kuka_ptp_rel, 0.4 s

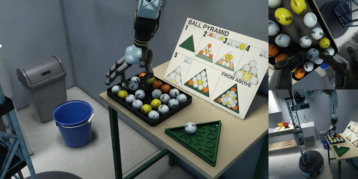R joints 54 86 26 103 -83 26 -94, 478 -210 65, -12 15 -98, -63 76 19, 37, tips 0 -31 176, 30 111 168, 0 29 178, -30 111 168. Torso joints 918. Camera -353 -852 736, 66 51 -56, 59 -80 -3

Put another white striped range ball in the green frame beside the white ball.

PTP_REL {A1 7.39, A2 -3.00, A3 1.18, A4 0.36, A5 5.04, A6 0.41, A7 -0.07}
GRIP(22.0)
SET_index({index_x 0.0, index_y -9.6, index_z 5.4})
SET_ring({ring_x 0.0, ring_y -9.6, ring_z 6.4})
